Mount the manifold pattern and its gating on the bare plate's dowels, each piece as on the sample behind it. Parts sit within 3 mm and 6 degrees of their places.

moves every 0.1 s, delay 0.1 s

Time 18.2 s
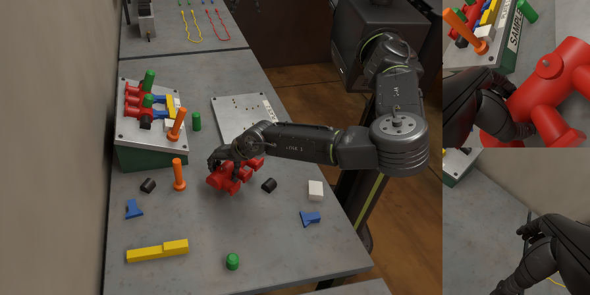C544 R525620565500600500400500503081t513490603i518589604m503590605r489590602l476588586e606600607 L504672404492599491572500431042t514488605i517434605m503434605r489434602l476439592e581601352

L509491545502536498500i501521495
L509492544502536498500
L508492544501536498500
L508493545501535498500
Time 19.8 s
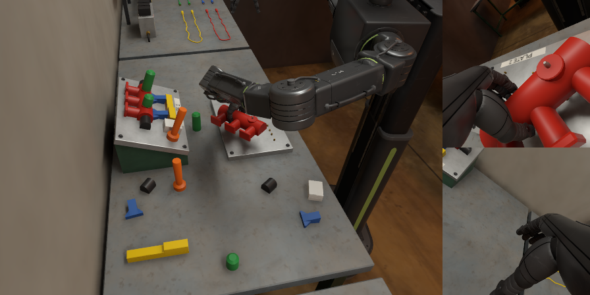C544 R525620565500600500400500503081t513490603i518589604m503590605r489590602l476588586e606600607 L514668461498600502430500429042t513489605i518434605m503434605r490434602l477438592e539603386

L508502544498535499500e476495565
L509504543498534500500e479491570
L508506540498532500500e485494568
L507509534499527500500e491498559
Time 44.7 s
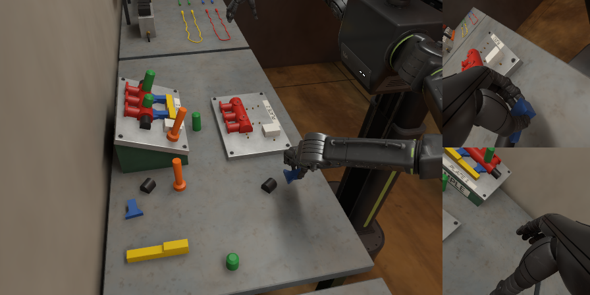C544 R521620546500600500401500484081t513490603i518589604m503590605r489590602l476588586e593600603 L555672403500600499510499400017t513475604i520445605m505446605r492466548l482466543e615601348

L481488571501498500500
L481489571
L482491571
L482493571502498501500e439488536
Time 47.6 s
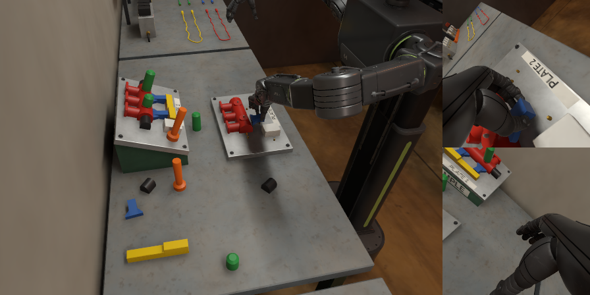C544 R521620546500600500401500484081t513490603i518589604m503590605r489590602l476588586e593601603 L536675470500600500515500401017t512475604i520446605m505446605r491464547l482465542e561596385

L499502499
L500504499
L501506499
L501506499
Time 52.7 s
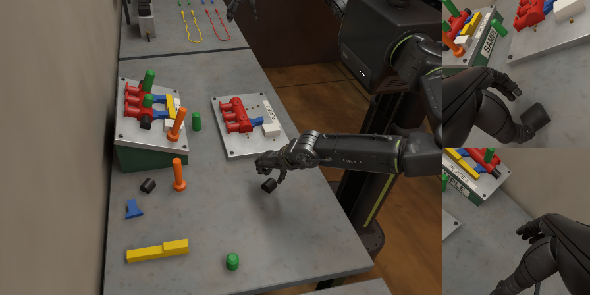C544 R521620546500600500401500484081t513490603i518589604m503590605r489590602l476588586e593600603 L536675400500600500573500431045t513489604i520432605m506432605r491466555l482467550e611601349

L500511500
L500518499
L500522500t500497500i500503500m500502500
L501521500t500491500i500508500m500508500
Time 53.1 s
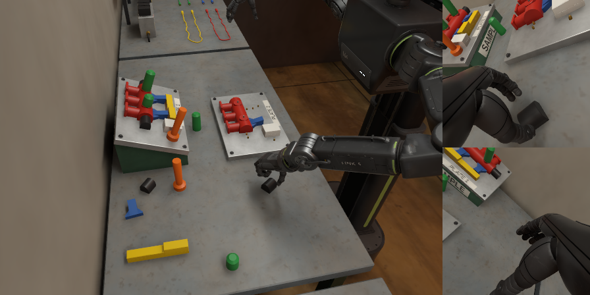C544 R521620546500600500401500484081t513490603i518589604m503590605r489590602l476588586e593600603 L536678400500600500573500431045t513489604i520432605m506432605r491466555l482467550e609602349

L502518500t500488500i500512500m500512500
L501511500t500498500i500503500m500503500
Lt500495499i500502499m499502499
Lt501488497i499505499m499504498r500500498l500500498
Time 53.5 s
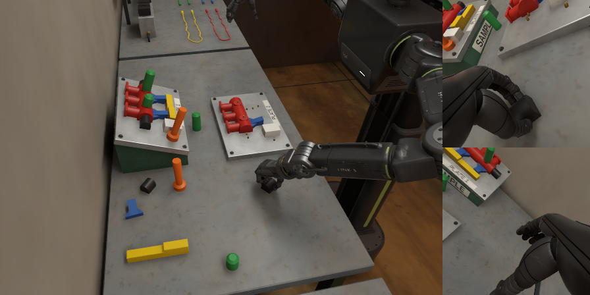C544 R521620546500600500401500484081t513490603i518589604m503590605r489590602l476588586e593600603 L536684400500600500573500431029t512482604i520440605m506440605r491466555l482467550e607604350

Lt502480495i499509498m499508498l501500498
Lt502482495r500500498
Lt502482495i499509498m500508498r500500498l501500498
Li499510498r500500498
Lm500509497r500500498l500500498
Lr500500498l500500498
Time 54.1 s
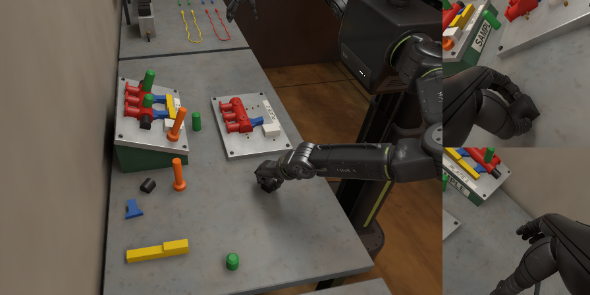C544 R521620546500600500401500484081t513490603i518589604m503590605r489590602l476588586e593600603 L536685400500600500573500431027t513480604i520441605m505440605r492466551l483467547e607604350

hold
L501495502500498500500t501482495r500500498l500499498
L500484506500496500500
L497475518500491500500
L493470534500483500500i499509498r500499498l500499499
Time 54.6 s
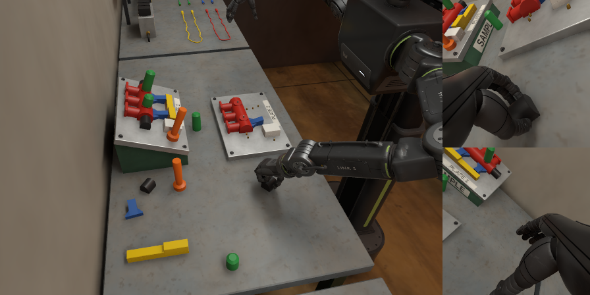C544 R521620546500600500401500484081t513490603i518589604m503590605r489590602l476588586e593600603 L536682401500600500574500433027t512480604i520441605m505441605r492466549l482466544e607603350

L489471549500476500500
L485473558500470500500
L483476564500467501500
L482478566501465502500
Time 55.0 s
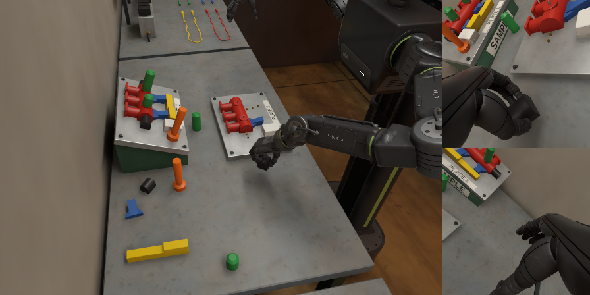C544 R521620546500600500401500484081t513490603i518589604m503590605r489590602l476588586e593600603 L532674416502600499589498454027t512480604i520441605m505441605r492465547l482466543e601603352

L483481567501464502500
L483485568501464502500e427509553
L485491566501466502500e428500563
L487499560501469501500e435492569
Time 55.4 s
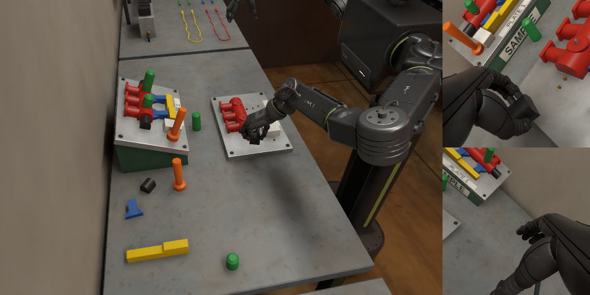C544 R521620546500600500401500484081t513490603i518589604m503590605r489590602l476588586e593600603 L526668437501600500600499492027t512480604i520441605m505441605r492465547l482466543e580606364

L490506546500476501500e451488559
L495513527e469487543
L499517511e483490526
L500519502e490492516
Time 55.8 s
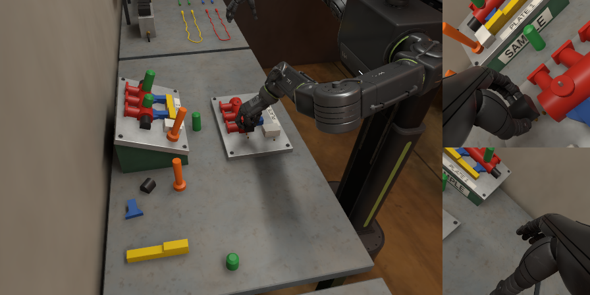C544 R521620546500600500401500484081t513490603i518589604m503590605r489590602l476588586e593601603 L523670452500600500599500517027t512480604i520441605m505441605r492465547l482466543e563603383

L501517499e494493511
L501511499
hold
hold
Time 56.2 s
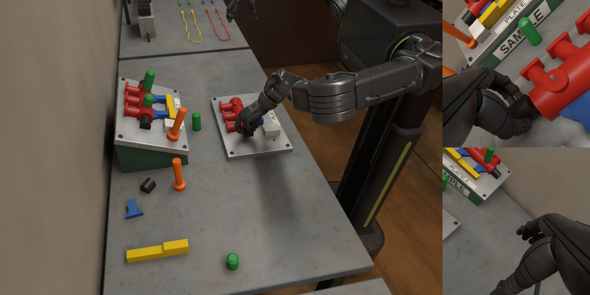C544 R521620546500600500401500484081t513490603i518589604m503590605r489590602l476588586e593601603 L523676452500600500598500517027t512480604i520441605m505441605r492465547l482466543e560601387

hold
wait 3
L501499498
hold
hold
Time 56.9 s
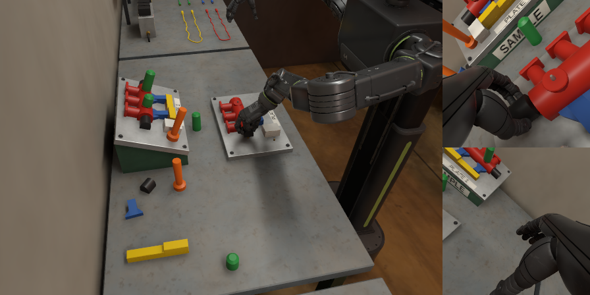C544 R521620546500600500401500484081t513490603i518589604m503590605r489590602l476588586e593601603 L523676452500600500598500517027t512480604i520441605m505441605r492465547l482466543e560601388

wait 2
L501500500
L501501502e497496506
L501502503500499500500e496494507
L501503502e496494508
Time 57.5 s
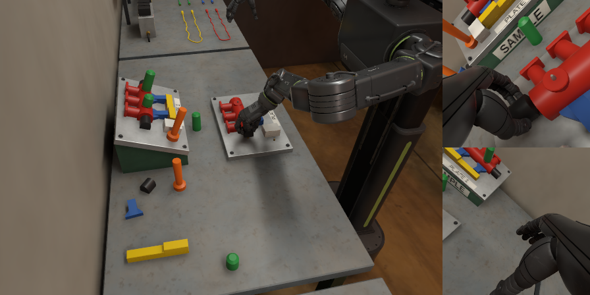C544 R521620546500600500401500484081t513490603i518589604m503590605r489590602l476588586e593601603 L523676452500600500598500517027t512480604i520441605m505441605r492465547l482466543e560600388

L501505501e496495508
L501506499
L501506499
L501507499
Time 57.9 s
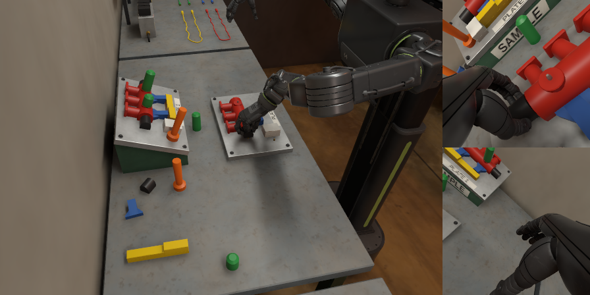C544 R521620546500600500401500484081t513490603i518589604m503590605r489590602l476588586e593600603 L523677453500600500598500518027t512480604i520441605m505441605r492465547l482466543e559599390

L501506499
L501506499
L501505499
hold
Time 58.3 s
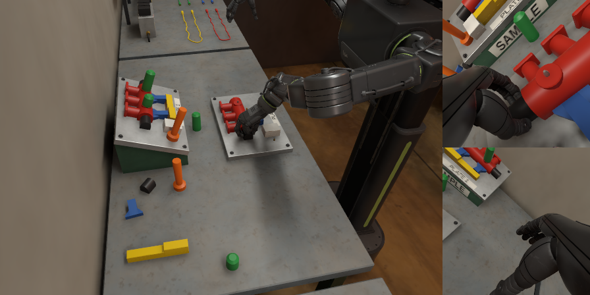C544 R521620546500600500401500484081t513490603i518589604m503590605r489590602l476588586e593600603 L523680453500600500598500518027t512480604i520441605m505441605r492465547l482466543e558600391

hold
hold
L501504499t501487497i499507499m500506499r500499500
Lt500495499i500502499m500502499
Lt500501500i500499500m500499500r500501500
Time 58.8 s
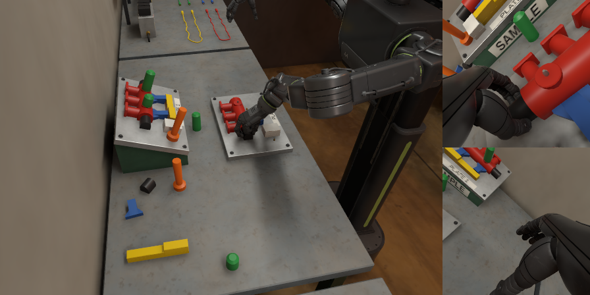C544 R521620546500600500401500484081t513490603i518589604m503590605r489590602l476588586e593600603 L523680453500600500598500518027t512480604i519441605m505441605r492465547l482466543e558600391

L502503499t500501500i500499500m500499500r500501500
L501501499t500501500i500498500m500498500
L502496499t500502500i500498500m500498500
L502486499t500504500i500495500m500496500
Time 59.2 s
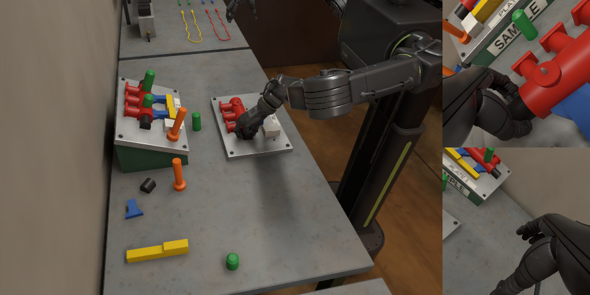C544 R521620546500600500401500484081t513490603i518589604m503590605r489590602l476588586e593600603 L523681452500600500598500518031t512482604i520439605m505438604r492465548l482466543e558601391

L501476497t500503500i500497500m500498500
L499472485t501505500i500496500m500496500r500501503l500500501e509480486
L497474470l500501504e517478473
L495478453i500498500r500499504e526480462
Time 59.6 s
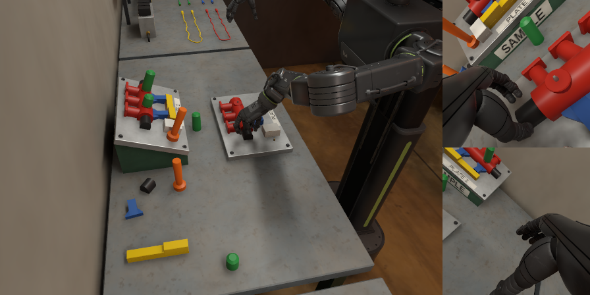C544 R521620546500600500401500484081t513490603i518589604m503590605r489590602l476588586e593600603 L523674450500600500598500518040t512487604i520434605m505435604r492466549l482466544e560597389

L493482440r500500505l500501502e534484455
L492487433m500499500l500500501e540488452
L492490430l500500501e542491456
L492492430r500500502e545500457
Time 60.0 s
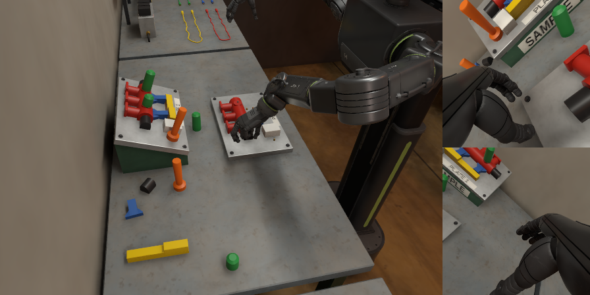C544 R521620546500600500401500484081t513490603i518589604m503590605r489590602l476588586e593600603 L520669432500600500598500518043t513488604i520433605m505433604r492466554l482467547e569591375

L492494430l500500501e546507460
L492495429l501501502e544508466
L492497428e545510469
L492497428e541511475
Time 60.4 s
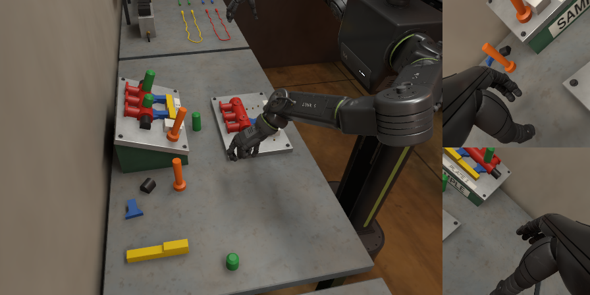C544 R521620546500600500401500484081t513490603i518589604m503590605r489590602l476588586e593600603 L517667409500600501598500518043t513489604i520433605m505432604r492466556l482467549e584592361

L492498429e536510480
L492499429e531505485
L492500429e525504489
L492501429e521509491
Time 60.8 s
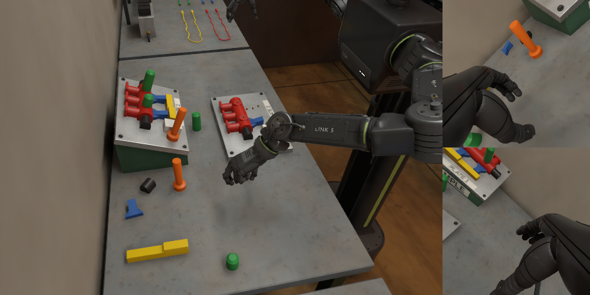C544 R521620546500600500401500484081t513490603i518589604m503590605r489590602l476588586e593600603 L514667386501600501598499518043t513489604i520433605m505432604r492466556l482468550e596595354

L492502429
L492504429
L492505429
L492507431499499501500
